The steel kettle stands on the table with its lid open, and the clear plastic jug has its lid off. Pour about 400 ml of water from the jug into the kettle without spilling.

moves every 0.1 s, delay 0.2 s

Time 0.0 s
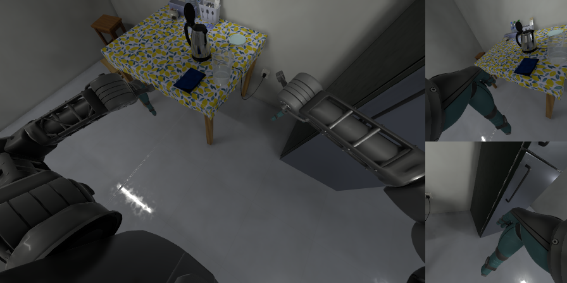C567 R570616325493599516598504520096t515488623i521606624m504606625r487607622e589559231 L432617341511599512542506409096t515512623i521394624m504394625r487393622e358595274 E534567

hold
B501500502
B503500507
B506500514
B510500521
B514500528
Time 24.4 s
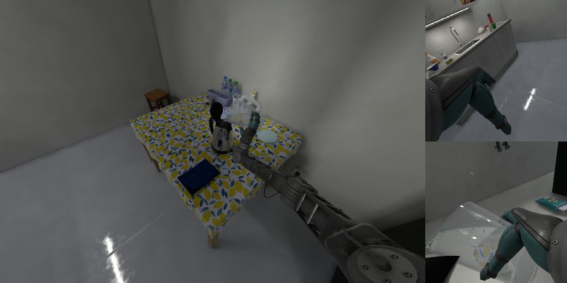C545 R544622413503464593535413465096t515482620i520613620m503613622r487613618e574627306 L374624199492599514599506513096t515512623i521394624m504394625r487393622e416602108 E461545

R500497501500500499500
hold
R500498501500500498500
R500498502
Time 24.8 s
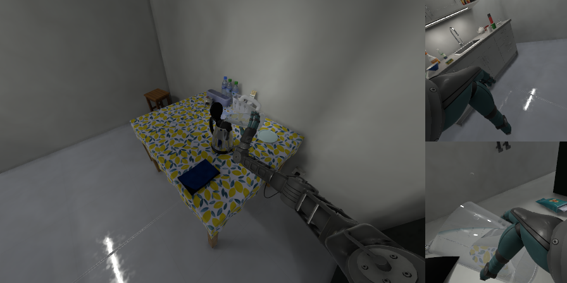C545 R544621413502464593535413465096t515482620i520613620m503613622r487613618e575627306 L374624199492599514599506513096t515512623i521394624m504394625r487393622e416602108 E461545

hold
R500497501
hold
hold
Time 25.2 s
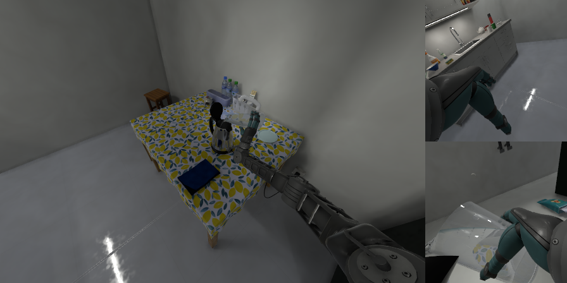C545 R544621413502464593533412466096t515482620i520613620m503613622r487613618e575627306 L374624199492599514599506513096t515512623i521394624m504394625r487393622e416602108 E461545

hold
hold
R500498501500500499500
R500497501
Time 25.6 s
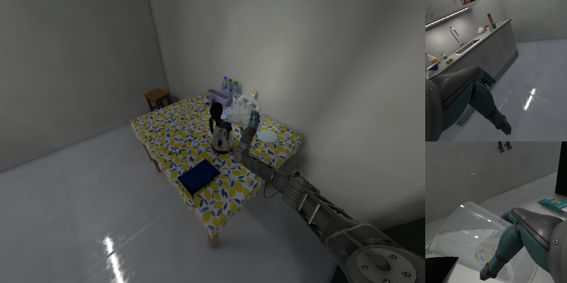C545 R544621413502464593533412466096t515482620i520613620m503613622r487613618e575627306 L374624199492599514599506513096t515512623i521394624m504394625r487393622e416602108 E461545

R501497502500500499500
R501496502
R501496502500501499500
hold
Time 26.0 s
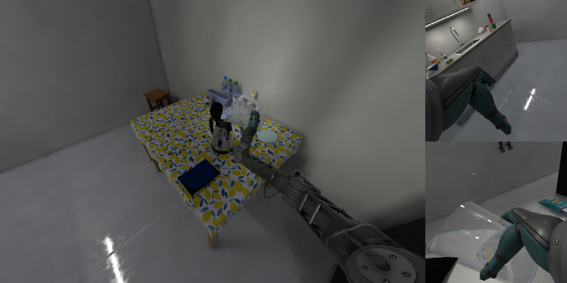C545 R544621413502465594532412466096t515482620i520613620m503613622r487613618e576627306 L374624199492599514599506513096t515512623i521394624m504394625r487393622e416602108 E461545

R501498501500501499500
R500498501
R500497501
R500497501500500499500
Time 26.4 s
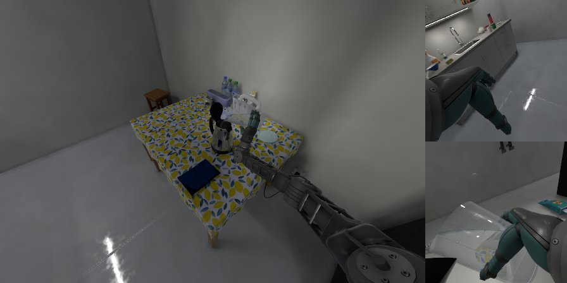C545 R545620413502465594531411466096t515482620i520613620m503613622r487613619e577627306 L374624199492599514599506513096t515512623i521394624m504394625r487393622e416602108 E461545

hold
hold
R499498501501500499500
hold
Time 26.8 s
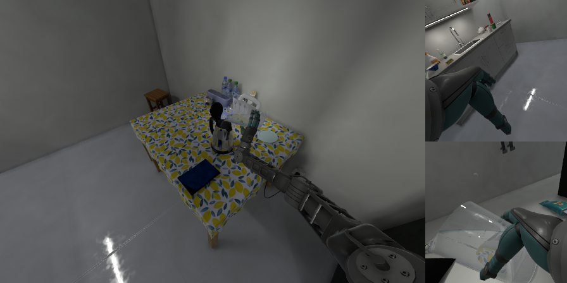C545 R545620413502465594530411466096t516482620i520613620m503613622r487613619e577627305 L374624199492599514599506513096t515512623i521394624m504394625r487393622e416602108 E461545

hold
hold
hold
R500498501500500499500
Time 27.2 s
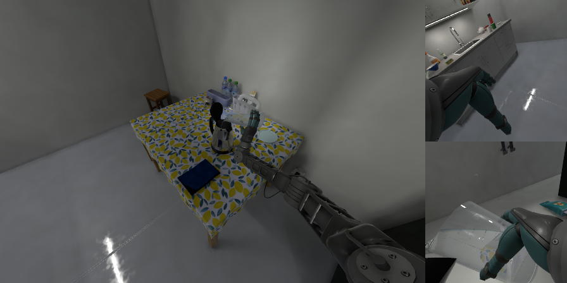C545 R544620413502465594530411466096t516482620i520613620m503613622r487613619e577627306 L374624199492599514599506513096t515512623i521394624m504394625r487393622e416602108 E461545

hold
hold
hold
hold
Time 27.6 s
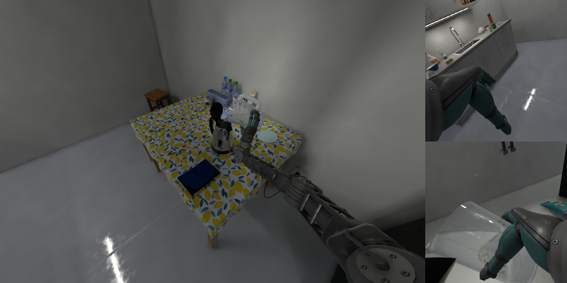C545 R544620413502465594529411466096t516482620i520613620m503613622r487613619e578627306 L374624199492599514599506513096t515512623i521394624m504394625r487393622e416602108 E461545

R501500501501500503500
R502503501501500506500
R501505501501500508500
R501506501501500509500
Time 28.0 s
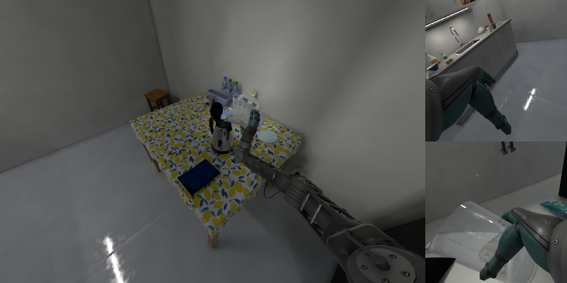C545 R545620413502465593530411466096t516482620i520613620m503613622r487613619e577627306 L374624199492599514599506513096t515512623i521394624m504394625r487393622e416602108 E461545

R501506501501500509500
R501505501501500507500
R501502501501500504500
hold
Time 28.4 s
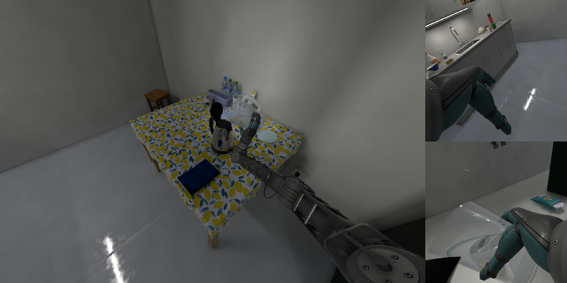C545 R545623413507464593542416465096t516482620i520613620m503613622r487613618e570628306 L374624199492599514599506513096t515512623i521394624m504394625r487393622e416602108 E461545

R500499501
hold
hold
R500498501500500500500
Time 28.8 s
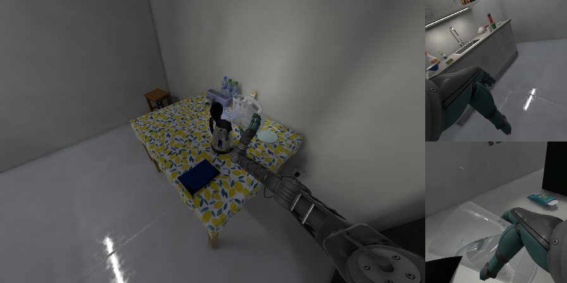C545 R546624413508464593545418464096t516482620i520613620m503613622r487613618e568628306 L374624199492599514599506513096t515512623i521394624m504394625r487393622e416602108 E461545

hold
hold
R500498501500500498500
R500496501500500496500
